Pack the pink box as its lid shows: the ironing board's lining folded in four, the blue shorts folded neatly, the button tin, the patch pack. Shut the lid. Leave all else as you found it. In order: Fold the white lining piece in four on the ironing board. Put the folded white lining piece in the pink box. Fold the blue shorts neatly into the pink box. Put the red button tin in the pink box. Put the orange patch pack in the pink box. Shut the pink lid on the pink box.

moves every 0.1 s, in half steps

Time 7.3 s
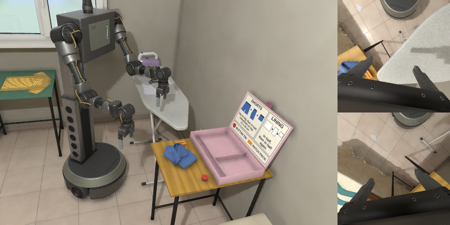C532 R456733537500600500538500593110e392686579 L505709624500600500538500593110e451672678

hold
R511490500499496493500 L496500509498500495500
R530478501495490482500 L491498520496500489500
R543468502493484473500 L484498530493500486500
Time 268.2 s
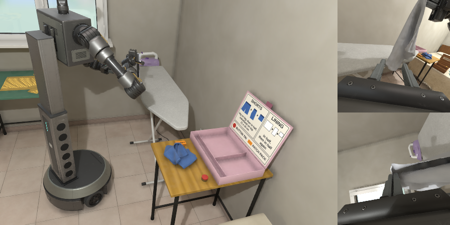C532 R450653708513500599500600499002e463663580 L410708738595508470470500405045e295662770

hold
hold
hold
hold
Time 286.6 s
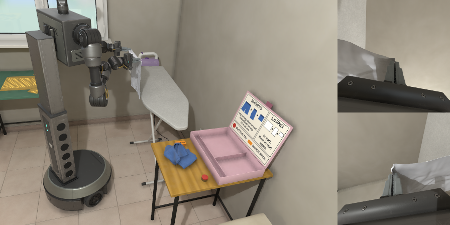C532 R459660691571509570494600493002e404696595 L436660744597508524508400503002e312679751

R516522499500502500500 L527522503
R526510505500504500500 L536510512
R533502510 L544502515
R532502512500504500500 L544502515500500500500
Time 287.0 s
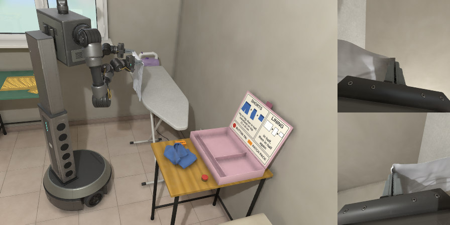C532 R463663691572509569494600494002e410695593 L443663745597508524508400503002e318678750

R533502510 L544502515
R533502509499504502500 L543500513
R537506510498506504500 L544506514501500503500
R543514513496506505500 L548514515499500506500
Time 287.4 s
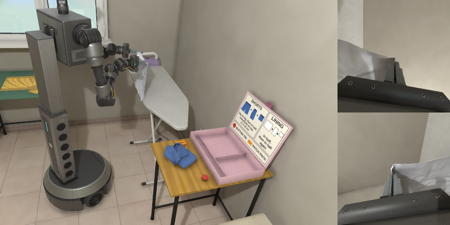C532 R471664694574510566493600494002e416694596 L453664748597509524508400502002e326676750

R548516515496508505500 L551516519499500508500
R551516514495508506500 L553516518499500508500
R548516515495508506500 L552516517499500508500
R544514514495508506500e533492524 L546514514499500508500
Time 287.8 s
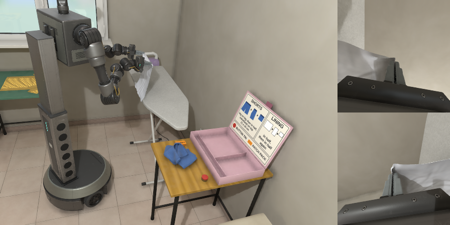C532 R481668697577515562488599491002e422693602 L464668752596514523514401504002e336673750

R527508508e522494514 L528508511
hold
R498500499
hold
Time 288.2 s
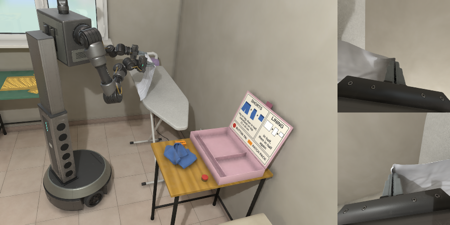C532 R485669698578517560486599490002e425692603 L468669753596516523516401504002e339671750

hold
hold
hold
hold
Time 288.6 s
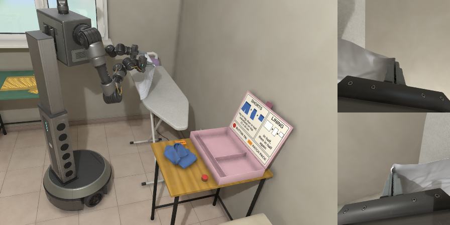C532 R485669698578517560486599490002e424692603 L468669753596516523516401504002e339671750

hold
hold
hold
hold
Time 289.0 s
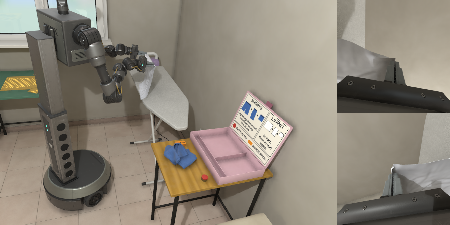C532 R485669698578517560486599490002e424692603 L468669753596516523516401504002e339671750

hold
R501498498e501508507 L500498500e502502505
Re500518513 Le505510509
Re499528522 Le505516509
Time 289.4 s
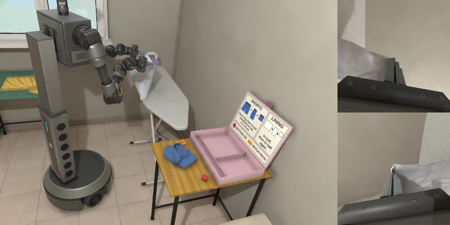C532 R485669698578517560486599490002e425694604 L468669753596516523516401504002e339672751

Re498532528 Le507520510
R500498500e496536533 Le507524510
Re493540539 Le508526510
Re493540545 Le508526510
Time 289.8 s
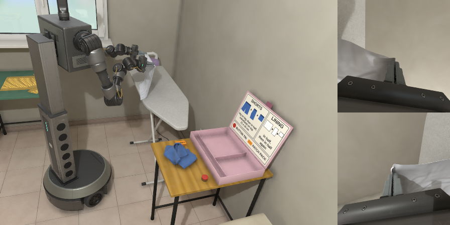C532 R485669698578517560486599490002e424701611 L468669753596516523516401504002e340677753

Re491540549 Le510526511
Re488536550 Le508524510
R500500500e487532549 Le509522509
Re486526544 Le508518506
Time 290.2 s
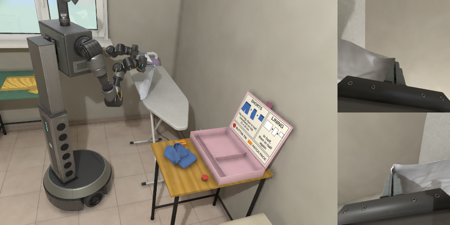C532 R485669698578517560486599490002e422709620 L468669753596516523516401504002e342683755

Re487520538 L500500500e506514505
R500502500e490512526 Le505510504
hold
R501500498
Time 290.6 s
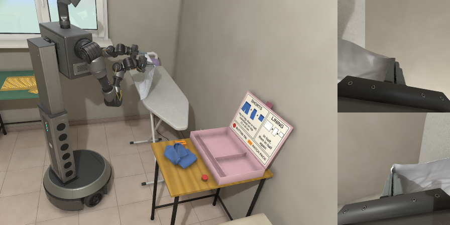C532 R485669698578517560486599490002e421712626 L468669753596516523516401504002e343685756

hold
hold
hold
hold
R514524504497502501500 L513522506499500502500
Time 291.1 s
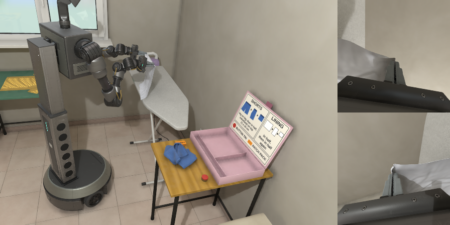C532 R485669698578517560486599490002e421712626 L468669753596516523516401504002e343685756

R527544508497504503500 L526544510498500504500
R535556509498504504500 L534556511500500504500
R535556509498504504500 L534554511500498504500
R533554510498504504500 L532554512498498504500
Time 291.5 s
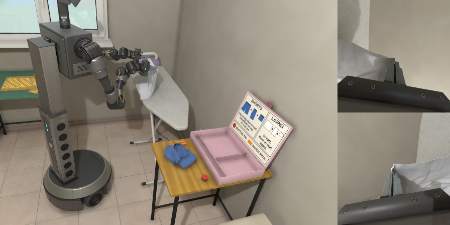C532 R492679700580520557484598488002e428711616 L474679755595519523519402505002e346685753

R533554510497504503500 L530554511498500504500
R530554511497504503500 L527552512499500506500
R529554509498504505500 L528550511499500506500
R530552507497506507500 L528550511499500506500
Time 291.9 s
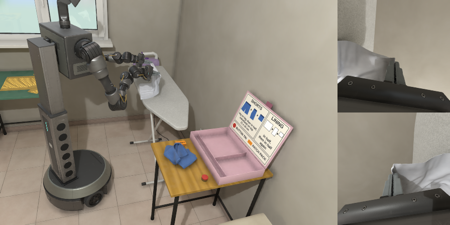C532 R498690702581523554481597487002e431710612 L481690758595523523522403506002e351685749

R530552507496506505500 L529550509499500506500
R529552509496504505500 L528550511499498508500
R529550509497504507500 L526548510497498507500
R525544507497504507500 L523544508499500508500
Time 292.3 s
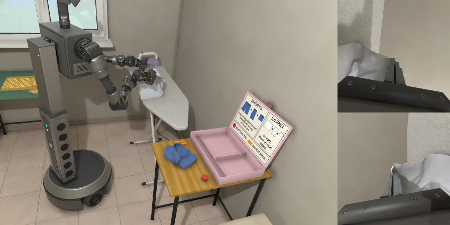C532 R504701704582527551477596485002e432710612 L487701759593527523527404507002e358683745

R520538505494502508500 L519538506499500508500
R515536505494500508500 L515534505498500510500
R514532504496500509500 L513532506498500510500
R510522502498500505500 L507520503
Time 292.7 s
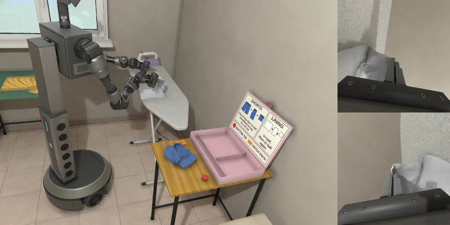C532 R508709706580534549471594482002e434709613 L491709761592534522533406508002e364680742

R504508500
hold
hold
L499500502
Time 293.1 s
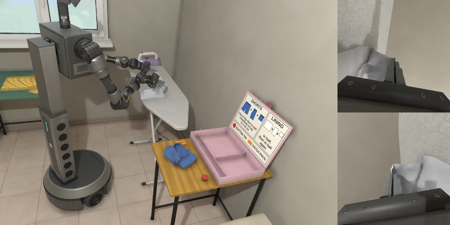C532 R509710706580535549471594482002e434709613 L491710761591534522533406508002e364679741

R493500497 L494500499499498502500
R477502492497502503500 L477502492500498504500
R462504487495504506500 L461504489499500506500
R454504486497504507500 L453502487499500508500
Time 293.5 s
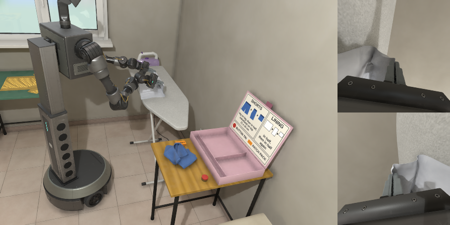C532 R505710704580537548468593481002e432710613 L487710759590537522536407509002e360682743

R452504485497504507500 L451502487499500508500
R454504486495504506500 L454504486499500508500
R458506485494504508500 L457506487497500507500
R460508486494504508500 L459508488498500510500
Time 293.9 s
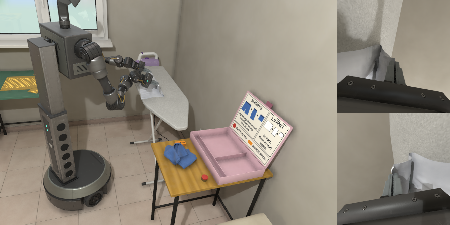C532 R495711701579543545463590479002e426712615 L477711756588542522541409510002e351687747

R462510487493504510500 L461512489497500512500
R461512489495504511500 L461510489497500512500
R462512487495502511500 L459512488497500512500
R462512487493502510500e454508528 L461512489497500512500
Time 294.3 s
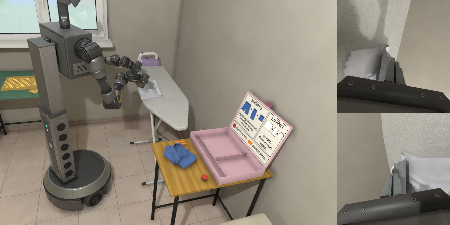C532 R486713699576550542456587476002e419713619 L469713754584550521548413512002e345689749

R462512487493504510500e436508539 L462512487497500512500
R462512487493504510500e425506545 L459512488497500512500
R467510490494504508500e434502538 L465510491498500510500
R482506492e463500523 L483504494499500506500
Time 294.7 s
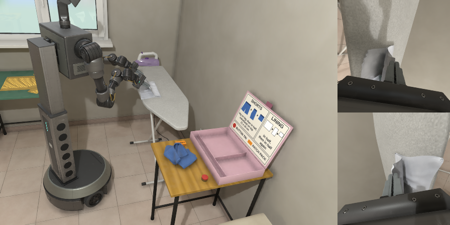C532 R478716696573557538450582473002e406715626 L461716751580557519555418514002e341692750

L496502498
R503502497
R503500499499500502500
hold
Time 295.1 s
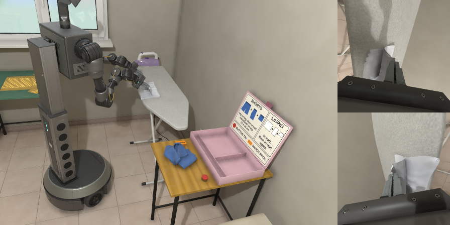C532 R478716696572558538449582473002e404715628 L461716751579558519556418514002e341692750

hold
hold
hold
R488518497e475506482 L491518496
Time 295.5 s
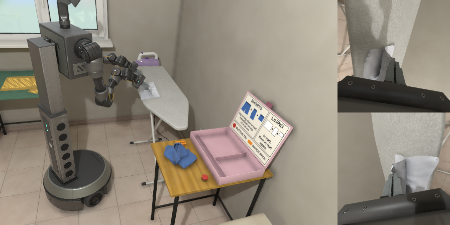C532 R478716696572558538449581473002e404714628 L460716751579558519556418514002e341692750

R476536494e454510470 L481536494
R467544491e455512460 L476544491
R467542490e469510457 L476540491
R469544490e476508456 L478542490
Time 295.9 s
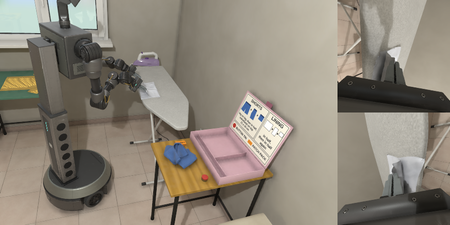C532 R472724694572558537449582473002e396716621 L456724749579558519556418514002e336695749

R473544492500500500500e481508460 L484542493
R490534498 L503534499
R508524501 L524524506
R518518504 L536518512
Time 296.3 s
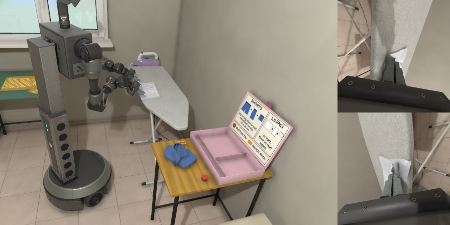C532 R469731694573558537449582473002e395717616 L456731749580557519556418514002e336696747

R518520504 L536520512
R510522502 L524520506
R502520501 L505518502
R498512499 L487512499
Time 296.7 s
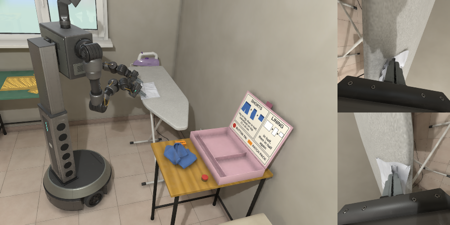C532 R472736694573558538449582473002e397717614 L462735751579558519556418513002e341695745

R498506499 L478506495
L476506494
L476506494
L476506494
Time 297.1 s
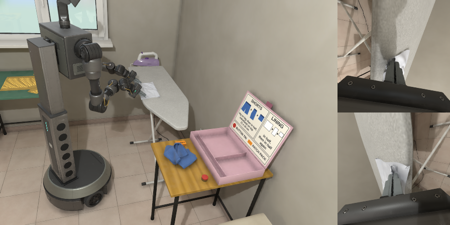C532 R472736694573557538450582473002e398717613 L457736749580557520555418513002e336697746

L475506493
L475506493
L475506493
L476506494
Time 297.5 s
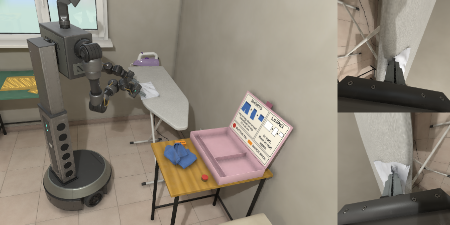C532 R472736694573557538450582473002e398717613 L452736748580557520555418513002e332698746

L477506492
L485506495
hold
hold
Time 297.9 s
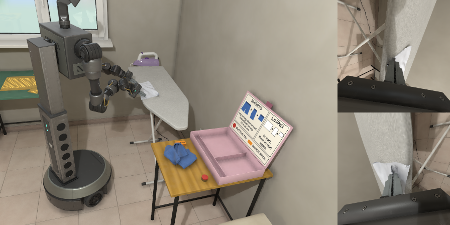C532 R472736694573557538450582473002e398717613 L450736747580557519555418513002e329699747

L501498503
L505490504
L513490506
L519494506
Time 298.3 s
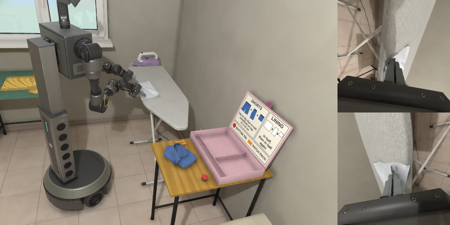C532 R472736694573557538450582473002e398717613 L451734748579558519556418514002e330698747

L521500507
L519502506
L512510503
R498506499 L504516502
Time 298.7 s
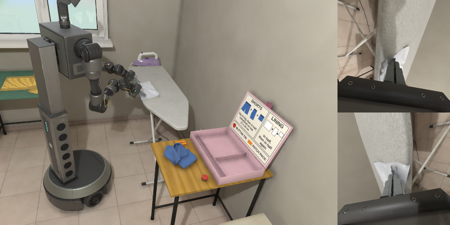C532 R472736694573557538450582473002e398717613 L455735749579558519556418514002e334697746

R492506499 L492512499
R485506495 L485506495
R479506493 L481506494
R477506492 L477506492
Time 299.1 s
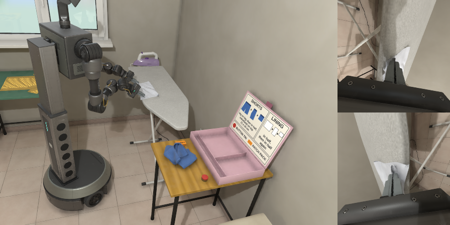C532 R469736694573557538450582474002e396717613 L452736748580557520555418513002e332698746

R476506494 L476506494
R479504493 L478506495
R485498495501500498500 L486498498501500498500
R490490498503500493500 L490490498501500494500
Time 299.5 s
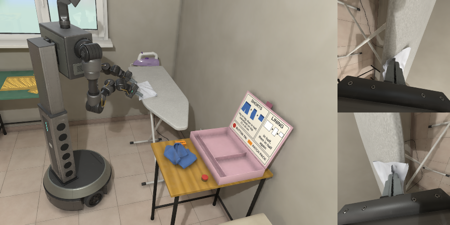C532 R466735693574556538451583474002e393718612 L449735747581556520554417513002e328699747

R495482498504500491500 L495484498502500490500
R495480498505500489500 L495480498503500488500
R491484496507500490500 L490484498503500488500
R483490494507502490500 L485490495503500488500
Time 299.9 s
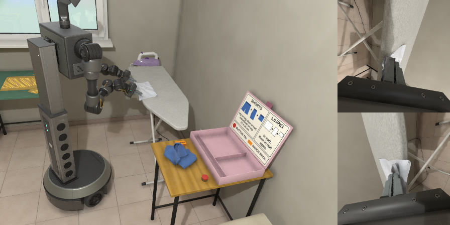C532 R464732692578549540457587477002e391718609 L447732746585549520547413512002e324700747

R479492493505500489500 L481492494503500488500
R481492494505500489500 L481492494503500488500
R489494495 L486496496
hold
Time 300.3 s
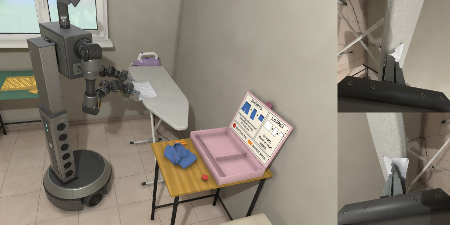C532 R461730691580543542462590480002e388717605 L443730745588543521542410510002e319702746

hold
hold
hold
hold
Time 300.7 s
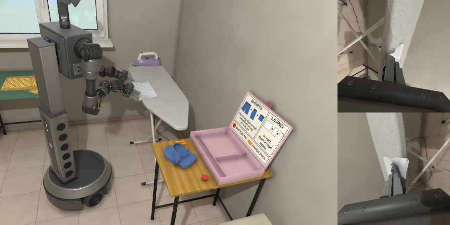C532 R461730691580543541462590480002e388717605 L444731745588543521542410510002e319702746

R510504502498500505500 L514504504499500506500
R521510507495500511500 L529508509497500512500
R528512511492500514500 L538510513497500516500
R529512509492500514500 L536512512497500516500
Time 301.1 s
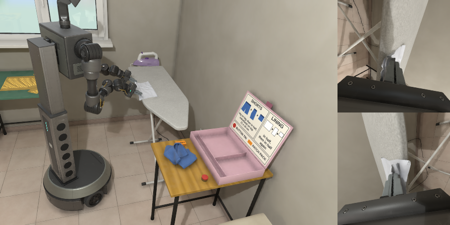C532 R465732692577551540455586476002e390718609 L450732747584551520549414512002e325700747

R525512507493500515500 L534512511495500515500
R522512505493500515500 L529512509495500515500
R514514504 L517514506
R504518502 L504518502
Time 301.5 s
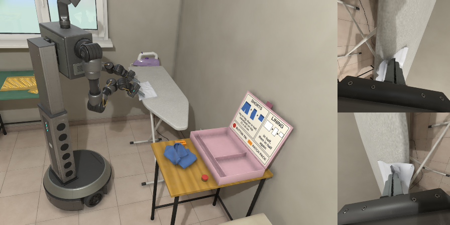C532 R469736693573558538449582473002e395717613 L455735749579558519556418514002e334697747

R496512498 L492512499
R491506496 L483506494
R490506498 L480508495
R490506498 L478508495
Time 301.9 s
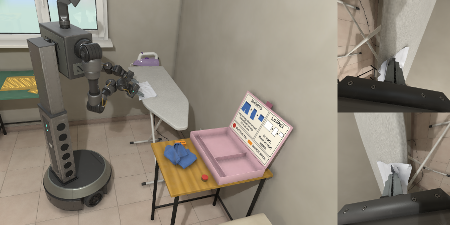C532 R468736693573557538450582474002e394717612 L452736748580557519555418514002e332698747

R488506497 L478506495
R488506497 L478506495
L485506495
hold
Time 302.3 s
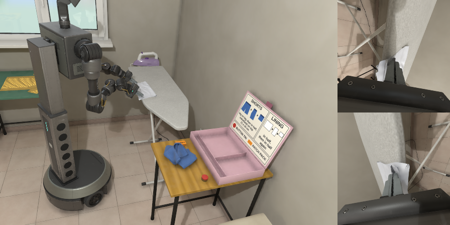C532 R467736693573557538450582474002e393717612 L449736747580557519555418513002e328699747

hold
R496506498
hold
R500496500500500500500 L502496501500500500500
R508476501502500495500 L509476504502500495500
R521454507505500489500 L523454508503500488500
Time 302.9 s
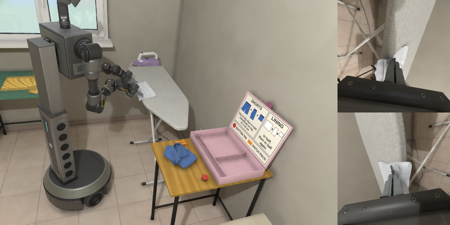C532 R467734693574555538451583474002e393718612 L450734747581556520554417513002e328699747

R534440511507500485500 L536440512505500485500
R543438513507500485500 L544436514505500485500
R544436514508500486500 L546436514503500484500
R544438514508500486500 L545438516503500484500
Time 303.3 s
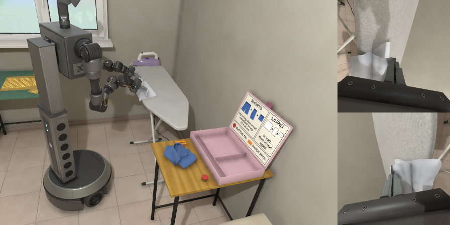C532 R476721696579546541460589479002e399717616 L458721750586546521544411511002e334696749

R544438514507500485500 L544438514505500485500
R544446514506500487500 L544448514504498486500
R546464514506500492500 L546466514502498490500
R548482515505500494500 L546480514501500494500
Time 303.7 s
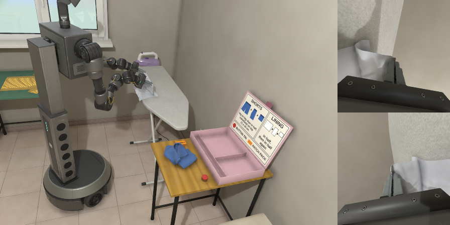C532 R485710699582537543467593483002e407716619 L468710753590537522536407509002e341692748

R550486516502500495500 L547484517502500495500
R548484515502500495500 L547484517502500495500
R548482515502500495500 L548484515501500494500
R539492511 L540492514
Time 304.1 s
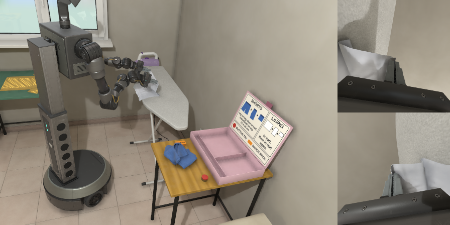C532 R496707702584533543471594485002e415714620 L479707756592533522532406508002e350688747

R527506508e528494495 L531508510500500500500
R517514506499500502500 L523518508501500503500
R515516505498500504500 L521524507500500504500
R512512503498500504500 L515518505
